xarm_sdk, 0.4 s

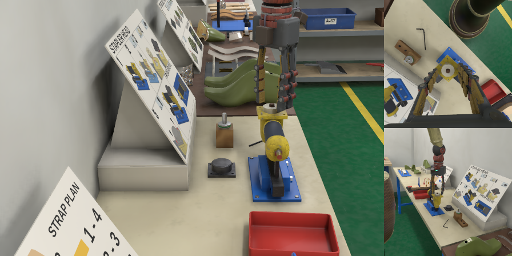R 494 90 974, 1 0 -100, -72 69 -1, 56. Base. Camera 583 1171 1355, 8 -92 -39, -100 -7 -3
arm.set_servo_cartesian([494.0, 90.4, 973.9, -179.6, 0.7, -133.5])
arm.set_gripper_position(363)
base.move(0.0, 0.0, 0.0)

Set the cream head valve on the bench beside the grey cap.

arm.set_servo_cartesian([493.4, 90.5, 965.2, -179.3, 0.8, -133.5])
arm.set_gripper_position(182)
base.move(0.0, 0.1, 0.0)
